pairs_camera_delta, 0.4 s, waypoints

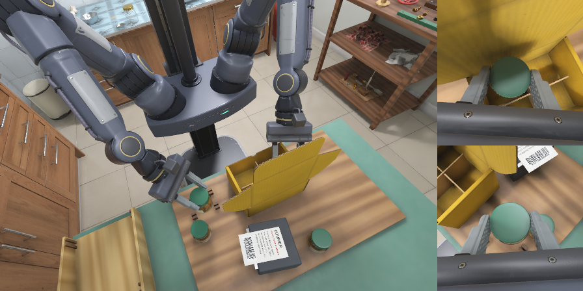R -54 134 575, 67 57 47, -33 80 -50, 50. L 190 55 604, 5 95 30, -99 1 15, 50. Base. Camera 719, -12 -57 -82

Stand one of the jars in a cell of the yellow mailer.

R: position x=+0 y=+0 z=+0 grip=-11 | L: position x=+10 y=+36 z=+54 rotation rx=+0.2 ry=+0.2 rz=+0.4 grip=-10 | base forward=+0 left=+0 turn_left=+0.0
